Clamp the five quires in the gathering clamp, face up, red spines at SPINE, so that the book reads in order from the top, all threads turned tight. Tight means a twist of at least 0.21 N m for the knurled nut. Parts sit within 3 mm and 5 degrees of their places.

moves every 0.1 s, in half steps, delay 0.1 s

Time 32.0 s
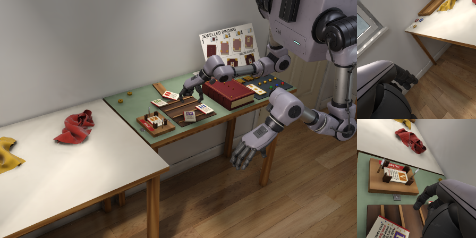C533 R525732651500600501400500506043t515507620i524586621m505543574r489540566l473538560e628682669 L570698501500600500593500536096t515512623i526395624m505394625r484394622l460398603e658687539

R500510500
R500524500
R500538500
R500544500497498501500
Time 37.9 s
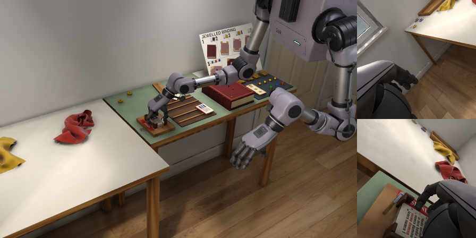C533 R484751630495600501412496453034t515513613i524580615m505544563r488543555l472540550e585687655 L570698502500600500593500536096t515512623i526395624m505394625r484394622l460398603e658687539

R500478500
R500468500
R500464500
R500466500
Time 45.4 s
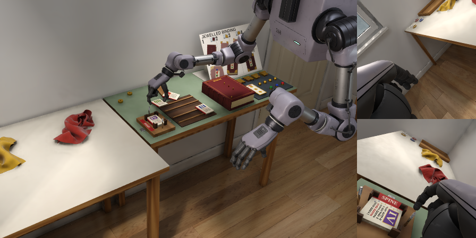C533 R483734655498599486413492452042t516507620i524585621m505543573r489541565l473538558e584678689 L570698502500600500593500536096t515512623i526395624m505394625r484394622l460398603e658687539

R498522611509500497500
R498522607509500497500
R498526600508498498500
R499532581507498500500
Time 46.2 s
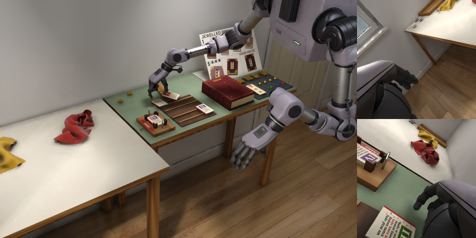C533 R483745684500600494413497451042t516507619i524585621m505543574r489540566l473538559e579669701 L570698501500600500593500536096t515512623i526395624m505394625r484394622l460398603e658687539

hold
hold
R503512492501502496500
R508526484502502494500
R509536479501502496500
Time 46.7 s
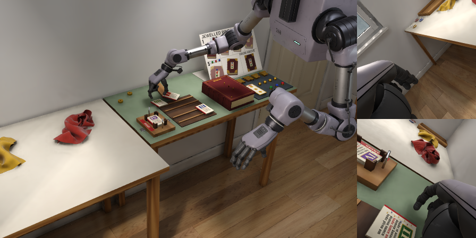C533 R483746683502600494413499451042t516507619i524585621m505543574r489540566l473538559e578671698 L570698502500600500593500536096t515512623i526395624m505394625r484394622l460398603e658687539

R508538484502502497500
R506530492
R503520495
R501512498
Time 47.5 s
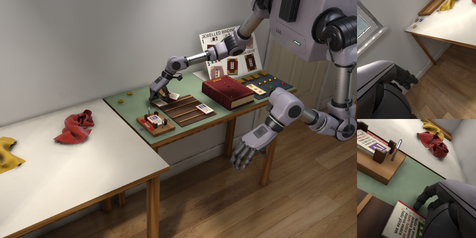C533 R485754680504600496412502452042t516507619i524585621m505543574r489540566l473538559e578674693 L570698502500600500593500536096t515512623i526395624m505394625r484394622l460398603e658687539

Ri500496493
R499506497t499506493i500496493
Rt500502499i500499501
Rt500506501i499492501m500500499r500500499l500500499
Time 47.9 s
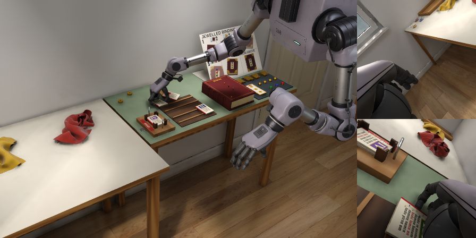C533 R485755680504600495412501452035t515513612i524582613m505543574r489540566l473538559e577675692 L570698501500600500593500536096t515512623i526395624m505394625r484394622l460398603e658687539

Rt501512501i499485499m500500497r500500497l500500497
Rt502518499i499480495
Rt502518497m500500497r500500497
R500498500t502518496m500500497r500500497l500500498
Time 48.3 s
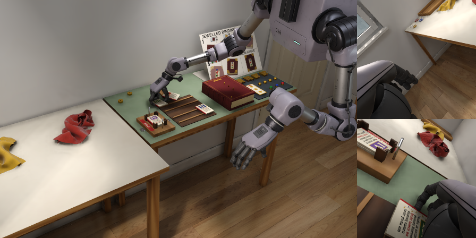C533 R485755680504600495412501452033t515513614i524580615m505543571r489540563l473538556e577674692 L570698501500600500593500536096t515512623i526395624m505394625r484394622l460398603e658687539

R500488500m500500497l500500498
R498472499m500500497r500500497l500500498
R496450488m500500497l500501498
R495436468502500501500m500500497r500501497l500501498
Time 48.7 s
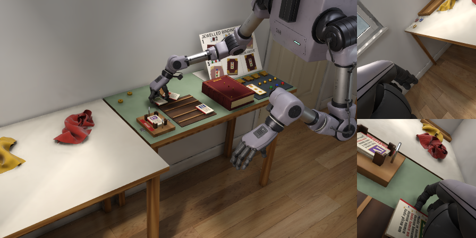C533 R484749679504600496412501452033t514514613i524580615m505543567r489541559l473538554e579673695 L570698502500600500593500536096t515512623i526395624m505394625r484394622l460398603e658687539

R494436441505500503500
R496444416507500504500t504517497i499482494m500501498r500501498l500501498
R496450401507500504500
R496454398507498504500m500501498r500501498
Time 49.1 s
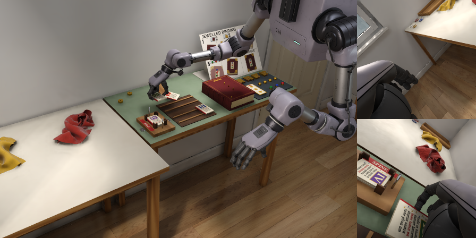C533 R484738666501600499412501452033t515513613i524580615m505544564r488542557l473539552e582675693 L570698502500600500593500536096t515512623i526395624m505394625r484394622l460398603e658687539

R496456398508498506500
R498458398508500506500
R498464395508500506500
R497480397507500504500
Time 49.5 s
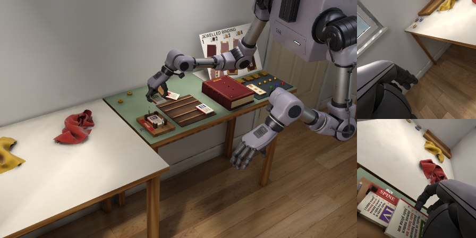C533 R483728642496600506412500452034t515513613i524580615m505544563r488542556l472539551e584685669 L570698502500600500593500536096t515512623i526395624m505394625r484394622l460398603e658687539

R498522424505498503500
R499560454503498502500
R501568481
R501550496
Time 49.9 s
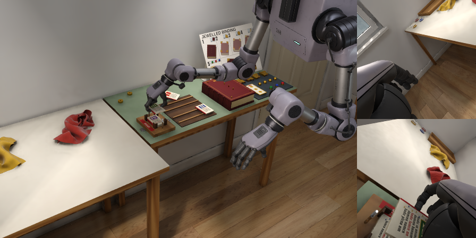C533 R483737631495599509413500451034t515513613i524580615m505544563r488542556l472539551e585687655 L570698501500600500593500536096t515512623i526395624m505394625r484394622l460398603e658687539

R499526502
R499508502
hold
hold
R501512503502502501500
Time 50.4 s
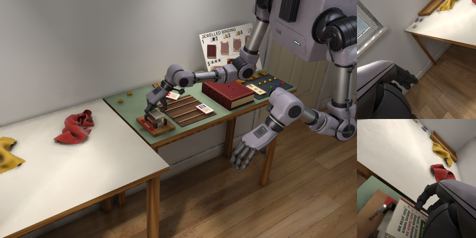C533 R483740631495599508413500451034t515513613i524580615m505544563r488542556l472539551e584687655 L570698501500600500593500536096t515512623i526395624m505394625r484394622l460398603e658687539

R502524504
R502534501500502500500
R500536500
R500530500
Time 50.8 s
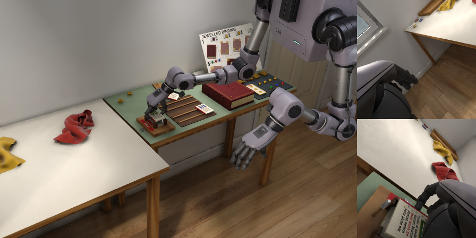C533 R483744631495599509412500452034t515513613i524580615m505544563r488542556l472539551e585687654 L570698501500600500593500536096t515512623i526395624m505394625r484394622l460398603e658687539

R500520500
R500510500
hold
hold
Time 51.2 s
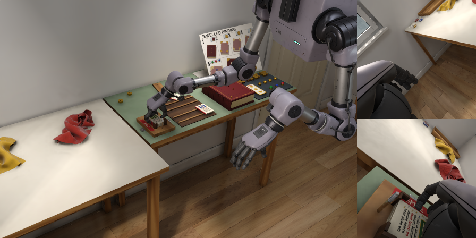C533 R483749631494599509412499453035t515513613i524580615m505544563r488542556l472539551e584687653 L570698501500600500593500536096t515512623i526395624m505394625r484394622l460398603e658687539

Rt501509499i499491498
Rt500499500i500499500
Rt500499501i500500501
Rt500500502i500500502
Rt500500502i500501502
Rt500500503i500501503
Rt500499504i500503505
Rt501499504i500502505
Rt500498503i500501502m500500501r500500501l500500501
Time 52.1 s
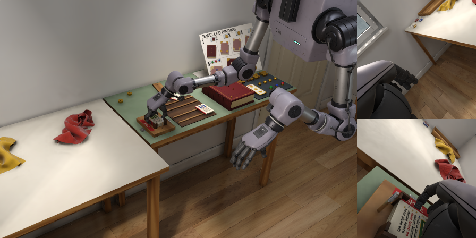C533 R483749631495599509412499453039t515510617i524583619m505544563r488542556l472539551e584687653 L570698501500600500593500536096t515512623i526395624m505394625r484394622l460398603e658687539

Rt500498502m500499505r500499505l500499504
R500492500t500498500i500501499m500498507r500498507l501498505
R500476500m500499507r500498507l500498505
R511460505500502500500m500500506r500499505l500499504
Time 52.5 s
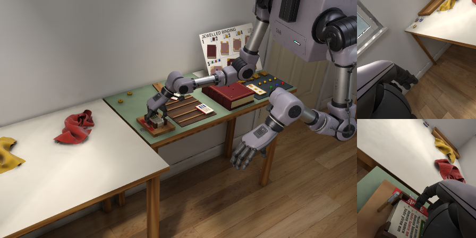C533 R483748631495599509412499453041t515508620i524585621m505543569r489541561l473538556e585687654 L570698501500600500593500536096t515512623i526395624m505394625r484394622l460398603e658687539

R529450510498504499500i500501500m500501504r500500503l500500503
R558452517496506499500r500500502
R582464526494510498500m500500501
R600474531493512496500m500500501
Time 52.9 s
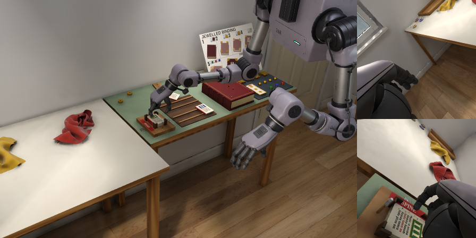C533 R491738634495600507410498456042t515507620i524586621m505544573r489540565l473537559e596688660 L570698501500600500593500536096t515512623i526395624m505394625r484394622l460398603e658687539

R608478533493514496500
R603484533493514496500
R597486531493512496500
R585488528495510497500
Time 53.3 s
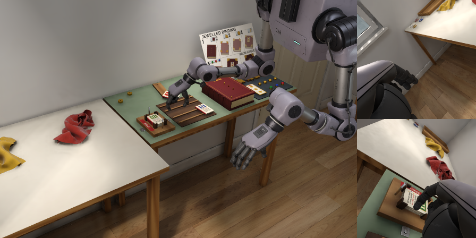C533 R513734641498600503406499465042t515507620i524586621m505543574r489540566l473537559e617685670 L570698501500600500593500536096t515512623i526395624m505394625r484394622l460398603e658687539

R563492521497508498500
R538496511497504498500
R517498504498502499500
hold
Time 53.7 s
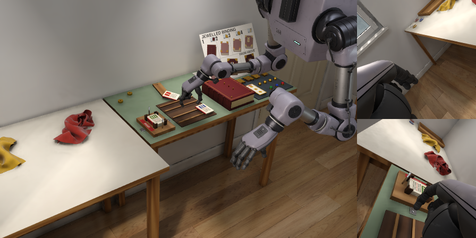C533 R525732644499600500405499469042t515507620i524586621m505543574r489540566l473537559e626682674 L570698501500600500593500536096t515512623i526395624m505394625r484394622l460398603e658687539

hold
hold
B498498502
B491493507
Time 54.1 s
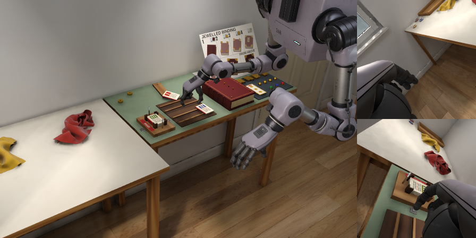C533 R525732644499600500405499470042t515507620i524586621m505543574r489540566l473537559e626682674 L570698501500600500593500536096t515512623i526395624m505394625r484394622l460398603e658687539

B480484516
B469475524
B461468531
B456464535
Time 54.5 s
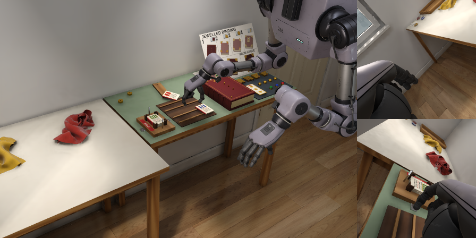C533 R528732648499600500406499466042t515507620i524586621m505544574r489540566l473537559e628682681 L579698507500600500592500540096t515512623i526395624m505394625r484394622l460398603e665687548

B452460539
R501500503 B451459539
B452460538
B456464536
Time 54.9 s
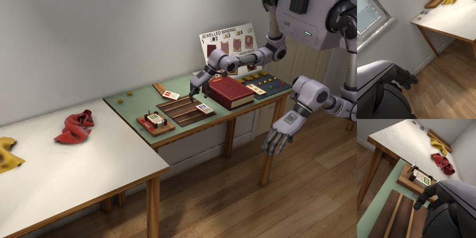C533 R537732661499600500411500454042t515507620i524586621m505544574r489540566l473537559e632682709 L605698528500600500586500551096t515512623i526395624m505394625r484394622l460398603e687687583

B463469531
B470475525
B479483517
B490492508
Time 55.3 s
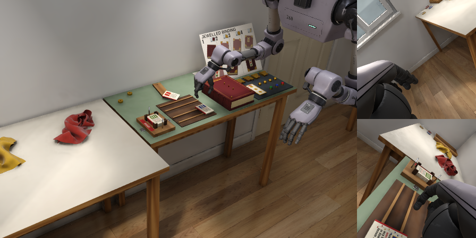C533 R541732670499600500415500447042t515507620i524586621m505543574r489540566l473537559e632682722 L619698542500600500582500557096t515512623i526395624m505394625r484394622l460398603e696687599

hold
hold
hold
hold
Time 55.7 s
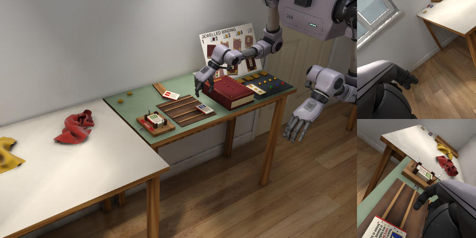C533 R542732670499600500416499446042t515507620i524586621m505544574r489540566l473537559e632682725 L622698544500600500581500559096t515512623i526395624m505394625r484394622l460398603e697687603

hold
R500510500
R502524501
R504538501
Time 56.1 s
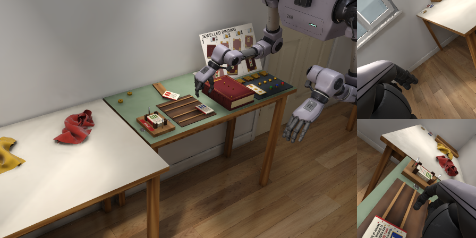C533 R542733671499600500416499446042t515507620i524586621m505543574r489540566l473537559e632682724 L622698544500600500581500558096t515512623i526395624m505394625r484394622l460398603e697687603

R504544501501500498500
R504540501
R503530499
R502516501500498500500
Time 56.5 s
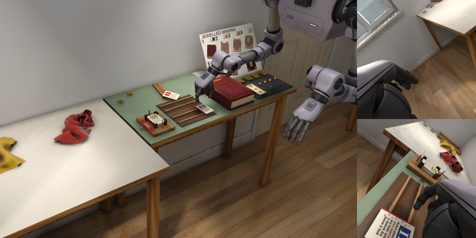C533 R543742671500600501416501446042t515507620i524586621m505544574r489540566l473537559e633683722 L622698544500600500581500558096t515512623i526395624m505394625r484394622l460398603e697687603

hold
hold
hold
R505512489500502500500
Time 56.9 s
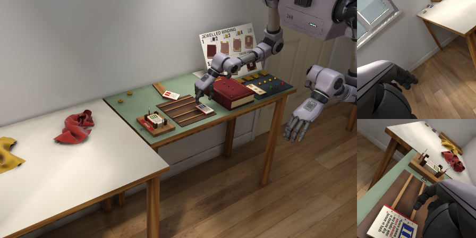C533 R543743671500600501416500445042t515507620i524586621m505543574r489540566l473537559e633682723 L622698544500600500581500558096t515512623i526395624m505394625r484394622l460398603e697687603

R509526479
R511538476500502500500
R509542482
R506534492
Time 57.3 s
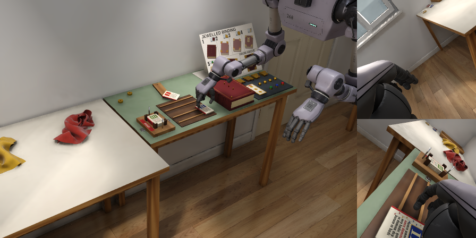C533 R544748668500600501416501446042t515507620i524586621m505543574r489540566l473537559e635684717 L622698544500600500581500559096t515512623i526395624m505394625r484394622l460398603e697687603

R501522498
R500512500
hold
R500500500
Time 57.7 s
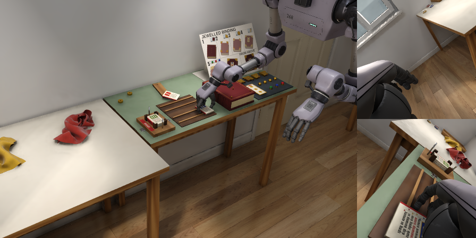C533 R545753667500600501415501447042t515507620i524586621m505543574r489540566l473537559e635684715 L622698544500600500581500558096t515512623i526395624m505394625r484394622l460398603e697687603

hold
Rt500501498i500499498
R500502500t500505493i500495493
hold
Rt500505493i500496493
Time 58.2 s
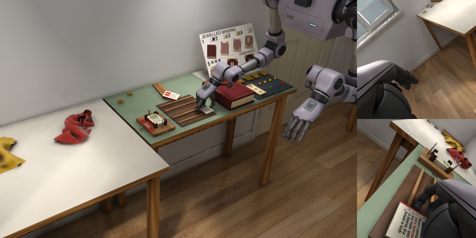C533 R545754667500600501415501447037t515511614i524582615m505543574r489540566l473537559e635684715 L622698544500600500581500558096t515512623i526395624m505394625r484394622l460398603e697687603

Rt500503501i500497501
Rt500509502i499490501m500500498r500500498l500500498
Rt501515501i499483499m500500497r500500497
Rt502519497i499481495m500500497l500500497
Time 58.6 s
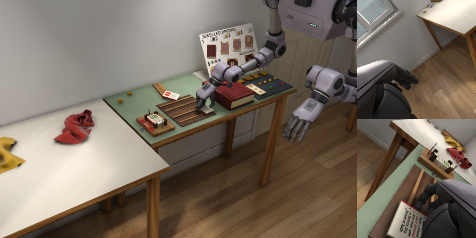C533 R545753667500600501415501447034t515513615i524580616m505544573r489540565l473537558e635684715 L622698544500600500581500558096t515512623i526395624m505394625r484394622l460398603e697687603

Rm500500497r500500497
Rm500500497r500500497l500500498
R500498500m500500497l500500498
R498488499m500500497r500500497l500500498
